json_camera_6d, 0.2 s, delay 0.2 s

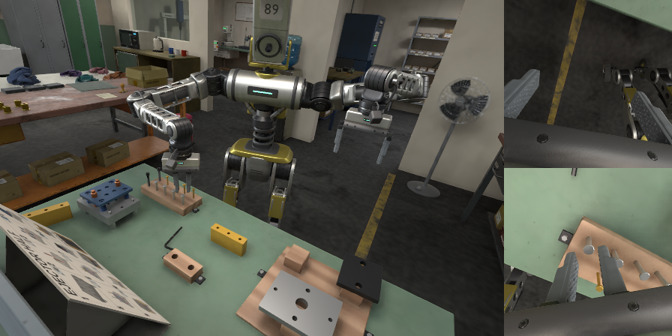R -231 67 878, -8 88 47, -99 -1 -16, 25. L 305 -42 761, -8 88 47, -88 -29 38, 110. Base. Camera 590, 9 -88 -47
{"right": {"position": [-0.231, 0.067, 0.878], "rotation": [0.136, 0.477, -0.868, -0.987, -0.007, -0.158], "gripper": 0.025}, "left": {"position": [0.305, -0.042, 0.761], "rotation": [-0.474, 0.384, -0.792, -0.876, -0.292, 0.383], "gripper": 0.110}, "base": [0.000, 0.000, 0.000]}

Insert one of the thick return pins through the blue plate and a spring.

{"right": {"position": [-0.232, 0.072, 0.880], "rotation": [0.135, 0.477, -0.868, -0.987, -0.007, -0.158], "gripper": 0.025}, "left": {"position": [0.305, -0.042, 0.761], "rotation": [-0.474, 0.384, -0.792, -0.876, -0.292, 0.383], "gripper": 0.110}, "base": [0.000, 0.000, 0.000]}
